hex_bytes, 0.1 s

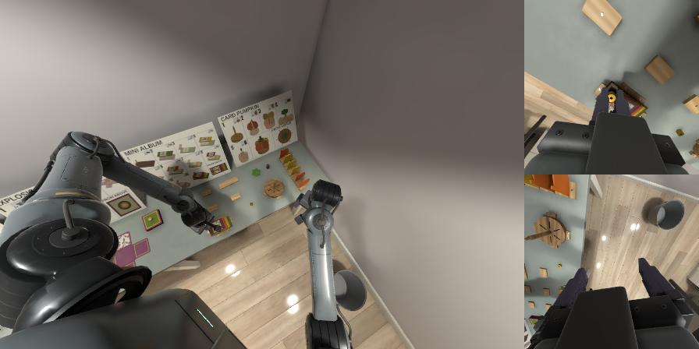R 183 697 180, 0 100 0, 79 0 -62, 94. L -259 882 161, 0 100 0, 56 0 83, 14. Base. Camera 924, 0 90 44, 100 0 0

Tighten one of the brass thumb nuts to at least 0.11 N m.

800800800800800800000800800800800800800AFC800800800
